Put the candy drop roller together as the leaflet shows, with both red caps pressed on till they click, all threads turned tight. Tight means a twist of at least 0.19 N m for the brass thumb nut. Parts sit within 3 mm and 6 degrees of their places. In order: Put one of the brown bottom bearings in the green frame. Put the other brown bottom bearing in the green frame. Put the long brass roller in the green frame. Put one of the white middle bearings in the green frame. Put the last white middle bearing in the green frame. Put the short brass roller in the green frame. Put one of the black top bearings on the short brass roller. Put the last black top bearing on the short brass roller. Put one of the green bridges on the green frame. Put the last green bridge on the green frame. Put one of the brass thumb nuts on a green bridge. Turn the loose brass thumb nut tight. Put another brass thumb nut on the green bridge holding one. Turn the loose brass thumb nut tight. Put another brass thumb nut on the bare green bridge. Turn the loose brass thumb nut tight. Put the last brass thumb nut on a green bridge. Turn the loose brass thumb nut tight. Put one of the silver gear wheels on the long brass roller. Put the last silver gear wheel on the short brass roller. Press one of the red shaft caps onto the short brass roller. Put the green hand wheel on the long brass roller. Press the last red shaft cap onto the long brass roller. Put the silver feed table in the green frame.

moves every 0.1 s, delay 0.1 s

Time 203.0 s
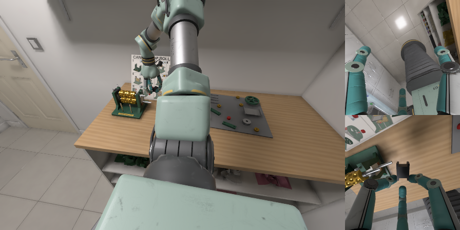C542 R469598411502600503552502415023t500480647i519512646m486508644e506502359 L394537245500600500518500598142t500582647i571459647m429459647e415497180 E420542

R440487513500472499500
R451497511500478500500
R465506507500487500500
R481509504
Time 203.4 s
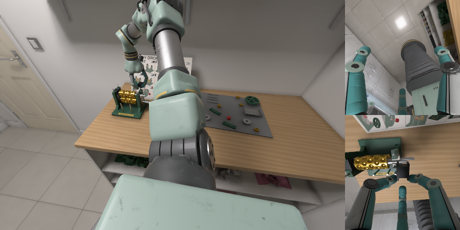C542 R451595415502600503574501433023t500480647i519512646m486508644e493509362 L394537245500600500518500598142t500582647i571459647m429459647e415497180 E420542

R492505501501498501500
hold
R501498498
hold
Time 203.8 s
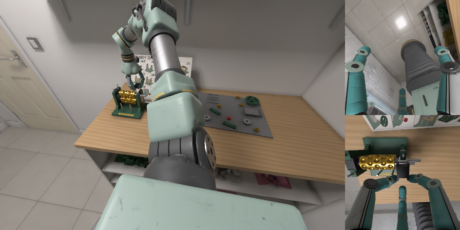C542 R447597416502600504576501435023t500480647i519512646m486508644e489512363 L394537245500600500518500598142t500582647i571459647m429459647e415497180 E420542

hold
hold
hold
hold
